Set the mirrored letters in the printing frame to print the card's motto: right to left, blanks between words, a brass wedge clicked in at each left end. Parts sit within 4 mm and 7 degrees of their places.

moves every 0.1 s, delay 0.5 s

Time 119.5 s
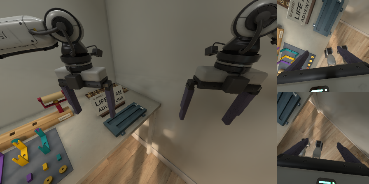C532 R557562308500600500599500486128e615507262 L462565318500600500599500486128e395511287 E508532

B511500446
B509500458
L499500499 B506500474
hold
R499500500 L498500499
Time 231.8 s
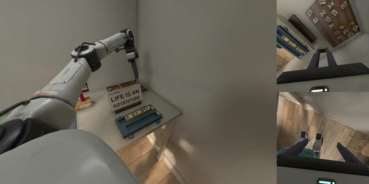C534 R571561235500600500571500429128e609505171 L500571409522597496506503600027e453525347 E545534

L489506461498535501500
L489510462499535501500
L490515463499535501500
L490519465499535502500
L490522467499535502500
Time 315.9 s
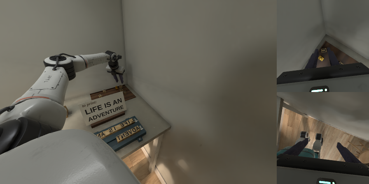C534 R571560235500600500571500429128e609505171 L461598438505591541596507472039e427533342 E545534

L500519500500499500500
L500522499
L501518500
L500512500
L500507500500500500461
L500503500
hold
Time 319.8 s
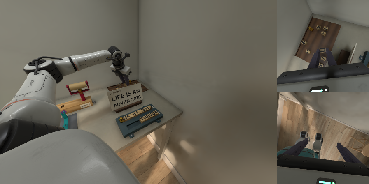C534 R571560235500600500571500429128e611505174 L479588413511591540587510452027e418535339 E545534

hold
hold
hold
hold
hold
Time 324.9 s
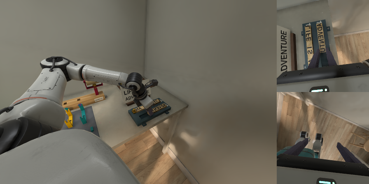C534 R571560235500600500571500429128e609505171 L520607355532591525552505414027e424534341 E545534

hold
L500493500
L500481500
L498475503499491502500
L493477509496476504500
L489480514494466505503e522480505
L487482516494464505500e522480504
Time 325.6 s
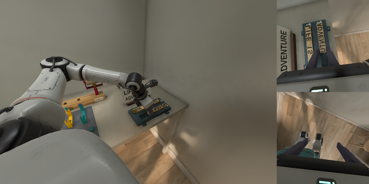C534 R571560235500600500571500429128e609505171 L520607356532591525552505414036e424534341 E545534

L487483517493466505500e520486504
L487484517492466503500
L487485516492466502500
L488485516493466501500
L489485516493466500500
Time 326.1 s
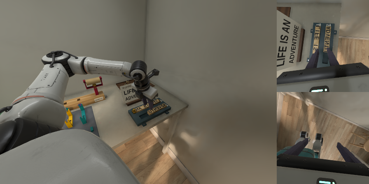C534 R571560235500600500571500429128e609505171 L518596359519594528575504434036e429528342 E545534

L490484516492466499500
L490485516492466498500e506493499
L490486516493467497500
L491485517494467496500
L491486517495466495500
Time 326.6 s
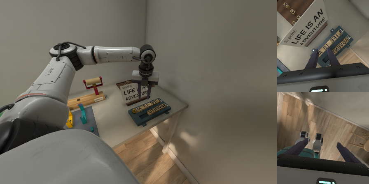C534 R571561235500600500571500429128e609505171 L510587368498598519600503495039e438522344 E545534

L491487518495466494500
L491487519496466493500
L492489520497466493500
L492490521498466493500
L492490522499467492500e489499497
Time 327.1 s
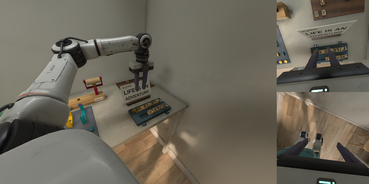C534 R571560235500600500571500429128e609505171 L505578377496600501582503557039e441520344 E545534

L491491524500467492500e487499496
L490494525501466492500
L490496526502466492500
L488499528502469493500
L485504533503474494500
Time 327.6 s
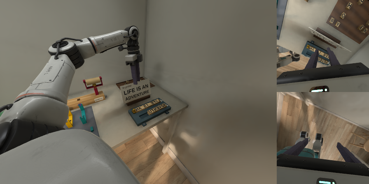C534 R571560235500600500571500429128e609505171 L500571388511599495529501596039e437521343 E545534

L483516536503482496500
L482531536501492498500
L484544531
L487551525
L490547518
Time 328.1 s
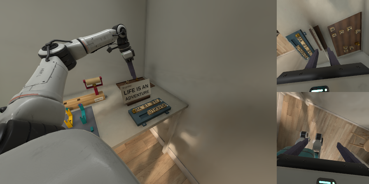C534 R571560235500600500571500429128e609505171 L494568402526596509467500594039e430523341 E545534

L494537512
L497523506
L499509502e500499499
hold
hold
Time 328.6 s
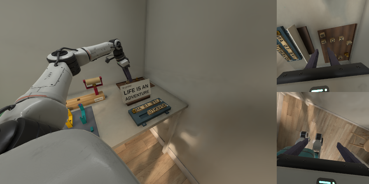C534 R571560235500600500571500429128e609505171 L485587420528595515451501587039e432529344 E545534

hold
B504500500
B514500500
B527500500
L501502501500500501500 B540500500
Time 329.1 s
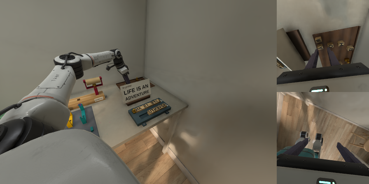C534 R571560235500600500571500429128e609505171 L483598423528595515452500588039e434532345 E545534

B550500499
B557500499
B559500500
B557500500
B552500500
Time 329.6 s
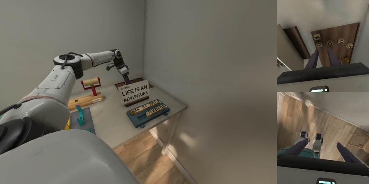C534 R571560235500600500571500429128e609505172 L483597424528595515452500588039e434532345 E545534

B544500499
B532500499
B519500500
hold
hold
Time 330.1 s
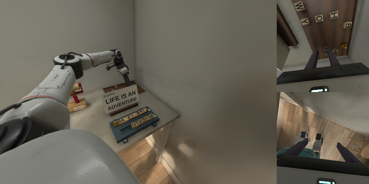C534 R571560235500600500571500429128e608505171 L483598423527595515452500588039e434532344 E545534

L501498501500499500500 B500500500
L503498503
L503500503500499500500
L500501501
hold
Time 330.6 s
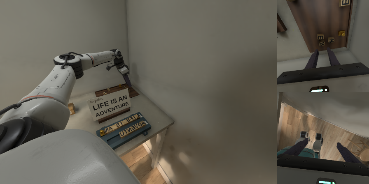C534 R571560235500600500571500429128e608505171 L483598423527595515452500588039e434532344 E545534

hold
hold
hold
L496500497500501500500
L493500494
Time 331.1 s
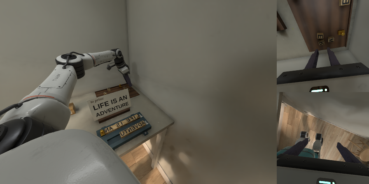C534 R571560235500600500571500429128e609505171 L484597424527595516450500587039e436532345 E545534

L495500495500501500500
hold
L500501500
hold
hold
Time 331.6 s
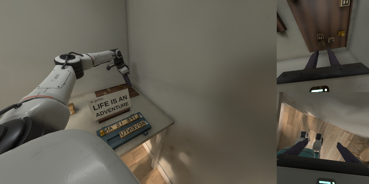C534 R571560235500600500571500429128e609505171 L483598423527595516451499587039e434532345 E545534

hold
L500511500
L500521500
L500522500
L500518500
L500513500
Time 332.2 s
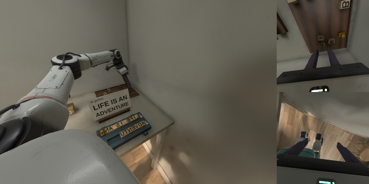C534 R571560235500600500571500429128e609505171 L482598423527595515452499587039e432532344 E545534

L500508500500500500461
hold
hold
hold
hold
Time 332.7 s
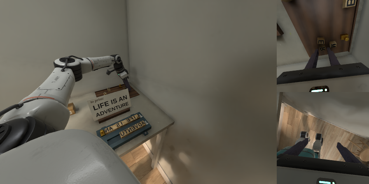C534 R571560235500600500571500429128e609505171 L482607423527595515452500587039e432535344 E545534

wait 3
L500486500
L500471498500502500500
L501461488499514500500
L501458477498528500500
L500459468498534499500
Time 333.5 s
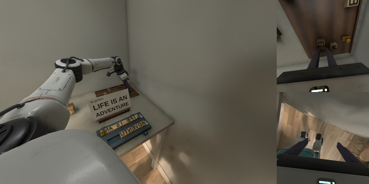C534 R571560235500600500571500429128e609505171 L482609423527595515452500587027e432536344 E545534

L500461463498536500500
L500463460498536500500e498488498
L500464458498536501500e499487497
L499468455498536501500e498490498
L499472453497536501500e497491496
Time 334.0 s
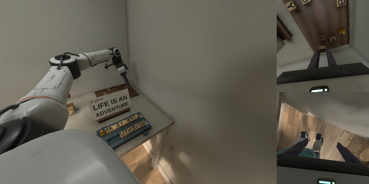C534 R571560235500600500571500429128e609505171 L482593418530595509472500596027e431532343 E545534

L498479451497536501500e494496496
L497486448498536501500e491499496
L496497446498536502500e489504496
L496506446498536502500e488508496
L497513448498536502500e490508497
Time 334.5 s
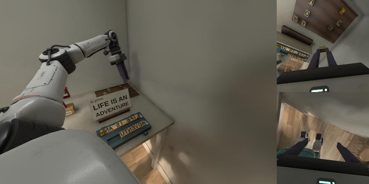C534 R571560235500600500571500429128e609505171 L482574398528595488532502595027e428526341 E545534

L497518450497536502500e492507497
L496522452498535502500
L496524454498535501500
L497526455498536501500
L497528456499536502500
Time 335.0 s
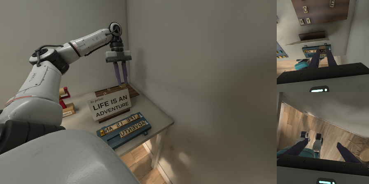C534 R571560235500600500571500429128e609505171 L481566370511595472585505552027e422527339 E545534

L497529457500535502500
L498529457499535501500
L498529458499535501500e512496506
L498528462500533501500e517493507
L499525472500525500500
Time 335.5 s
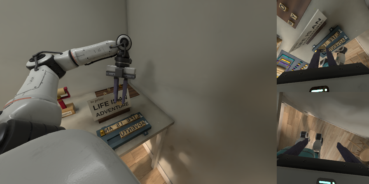C534 R571560235500600500571500429128e609505171 L479578341485595472597509480027e419531338 E545534

L499521483499515500500
L500513492499507500500
L500505497
L500501499
L500501500
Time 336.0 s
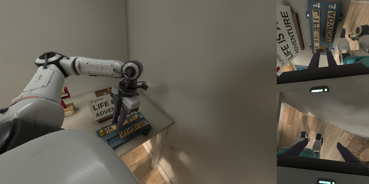C534 R571560235500600500571500429128e609505171 L477593321469594487568513428027e425529341 E545534

hold
hold
hold
L499508501
L498515501500501500500
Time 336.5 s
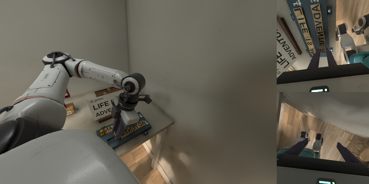C534 R571560235500600500571500429128e609505171 L477600314467594494551512415027e428530342 E545534

L500512499
L502506497499500499500
L501505499494500496500
L500506500490500493500
L501505502492500495500
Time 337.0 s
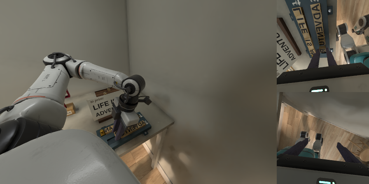C534 R571560235500600500571500429128e609505171 L477602315467594494551513415027e428530342 E545534

L503502503
L503501502
hold
hold
L500500500500500500510
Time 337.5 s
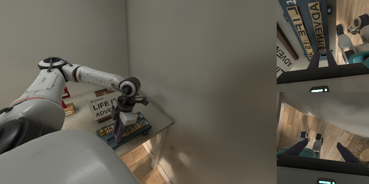C534 R571560235500600500571500429128e609505171 L477606314473595485552501414027e423534340 E545534

L500500500500500500509
hold
hold
hold
hold
L500492500
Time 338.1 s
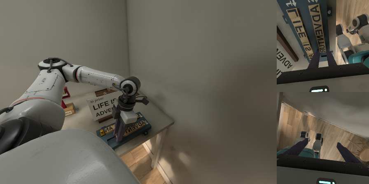C534 R571560235500600500571500429128e609505171 L478607315473595484551500414027e423535340 E545534

L500479500
L500469509500490500500
L500466524501474499500
L500467534502464498503
L500470539502462498500
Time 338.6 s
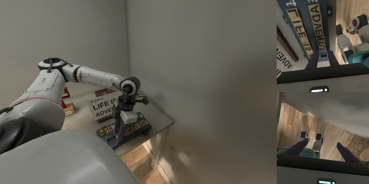C534 R571560235500600500571500429128e609505171 L478606315473595484551500414036e423534340 E545534

L500472541502463499500
L500472542503464500500e495496496
L500473543503464500500
L500475545503464500500
L499479547503465501500
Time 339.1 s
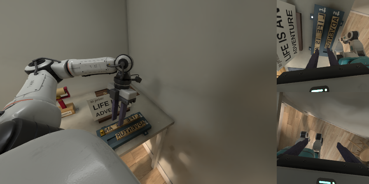C534 R571560235500600500571500429128e609505171 L478589326484596477581500442036e416535336 E545534

L499482548504465501500
L500486550504464501500
L499492552503464502500
L498499553503464502500e511490505
L498506553504464502500e511491505
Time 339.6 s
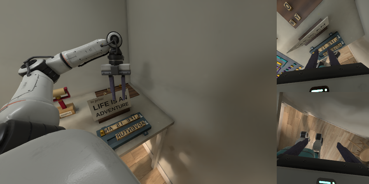C534 R571560235500600500571500429128e609505171 L478575351502597475600500509039e413534334 E545534

L498513552503464503500e514493506
L498521550502464503500
L498526547503464503500
L498531544503464503500
L497535541502464504500
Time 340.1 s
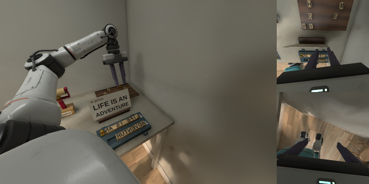C534 R571560235500600500571500429128e609505171 L477570376513598484575501566039e418530337 E545534

L497538539501464504500
L498535533501469503500
L499528523501478502500
L499519513502488501500
L500510506
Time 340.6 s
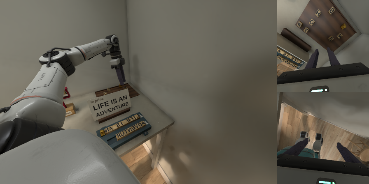C534 R571560235500600500571500429128e609505171 L475583405514599498508501600039e427528341 E545534

L500503502501499500500
L501501500
hold
hold
hold
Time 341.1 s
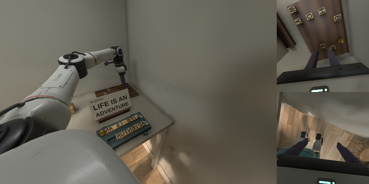C534 R571560235500600500571500429128e609505171 L473597417510599504465500594039e438532345 E545534

hold
L500511500
L500522500
L501524500
L501520500500499500500
L500513500
L500507500500500500461
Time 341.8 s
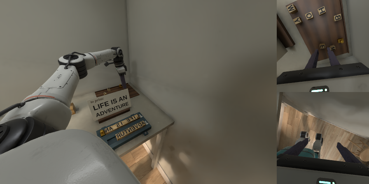C534 R571560235500600500571500429128e609505171 L474598418510599504465500594039e438532346 E545534

L500503500
L500501500
hold
hold
hold
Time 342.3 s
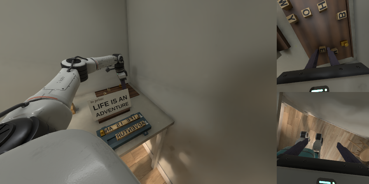C534 R571560235500600500571500429128e609505171 L474608418510599504464500593039e437536346 E545534

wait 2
L500488500
L500476500
L500473499
L500477500e503488499
L500487500
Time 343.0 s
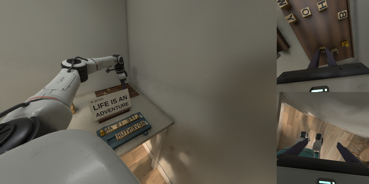C534 R571560235500600500571500429128e609505171 L474609417510599504464500593027e437536346 E545534

hold
L500500500
hold
B499500500
B491500500
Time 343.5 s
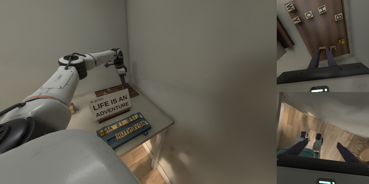C534 R571560235500600500571500429128e609505171 L474599418510599504464500593027e438532345 E545534

B476500500
B461500500
B453500499
B454500499
B462500500
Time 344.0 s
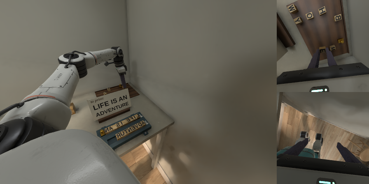C534 R571560235500600500571500429128e609505171 L474597417510599504464500593027e438531346 E545534

B476500500
hold
hold
hold
hold
